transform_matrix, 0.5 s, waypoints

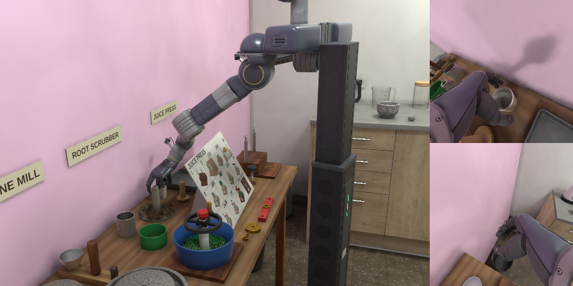R 525 -376 371, 50 20 -84, 37 -93 0, 18, tips 15 31 124, 24 63 126, 6 63 125, -10 40 66, -22 39 60. L 572 196 44, 16 -6 -98, -31 -95 0, 77, tips 15 -1 124, 24 -93 125, 6 -93 125, -10 -40 66, -21 -39 60. Base. Camera -522 1300 725, 56 -77 -30, -82 -57 -4
right matrix: 0.781 0.371 0.503 0.525 0.311 -0.929 0.202 -0.376 0.542 -0.001 -0.840 0.371; gripper: 0.018; thumb: 0.015 0.031 0.124; index: 0.024 0.063 0.126; middle: 0.006 0.063 0.125; ring: -0.010 0.040 0.066; little: -0.022 0.039 0.060
left matrix: 0.936 -0.312 0.163 0.572 -0.306 -0.950 -0.059 0.196 0.173 0.005 -0.985 0.044; gripper: 0.077; thumb: 0.015 -0.001 0.124; index: 0.024 -0.093 0.125; middle: 0.006 -0.093 0.125; ring: -0.010 -0.040 0.066; little: -0.021 -0.039 0.060
base: 0.000 0.000 0.000

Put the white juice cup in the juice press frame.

right gripper: 0.017; thumb: 0.015 0.031 0.125; ring: -0.010 0.041 0.066; little: -0.021 0.039 0.060
left matrix: 0.936 -0.312 0.164 0.572 -0.307 -0.950 -0.059 0.196 0.174 0.005 -0.985 0.043; gripper: 0.053; thumb: 0.015 -0.015 0.124; index: 0.024 -0.081 0.125; middle: 0.006 -0.081 0.125; ring: -0.010 -0.040 0.067
